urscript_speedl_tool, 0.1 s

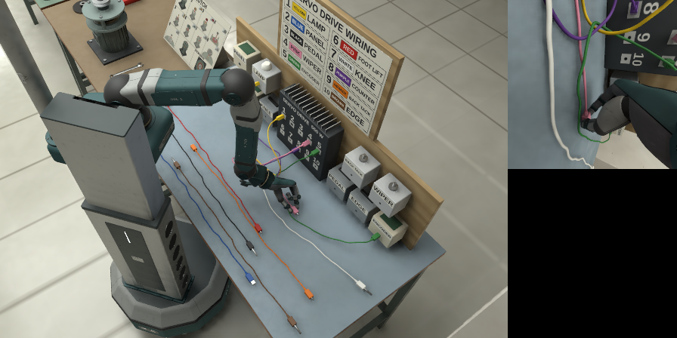R 142 1341 826, 40 68 -62, 81 5 58, 3, tips 14 33 125, 16 58 126, 6 44 66. Base. Camera 2158, 0 80 59, 100 0 0

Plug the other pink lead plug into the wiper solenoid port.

speedl(in_tool([-0.155, -0.012, 0.053, 0.09, 0.08, 0.16]), a=5)
rq_move(255)
set_thumb([0.002, -0.050, 0.020])
set_index([0.000, 0.050, 0.020])
set_middle([0.000, 0.000, -0.009])
set_base([0.000, 0.000, 0.00])
